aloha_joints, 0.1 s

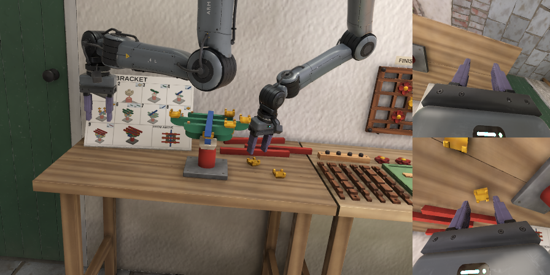R joints 15 38 -82 98 -16 -61 100, 242 -137 68, 21 -1 -98, 4 100 0, 53. L joints -6 -5 30 107 -8 -98 -52, 347 407 212, 0 0 -100, 50 87 1, 49. Torso joints 774. Base. Camera -670 707 508, 79 -53 -32, -54 -84 7
[-0.111, -0.085, 0.521, 1.859, -0.137, -1.717, -0.910, 0.52, 0.262, 0.665, -1.434, 1.717, -0.273, -1.058, 1.741, 0.56, 0.774, 0.000, 0.000, 0.000]

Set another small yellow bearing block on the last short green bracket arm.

[-0.110, -0.085, 0.522, 1.858, -0.137, -1.718, -0.911, 0.52, 0.267, 0.650, -1.446, 1.681, -0.252, -1.032, 1.726, 0.56, 0.774, 0.000, 0.000, 0.000]
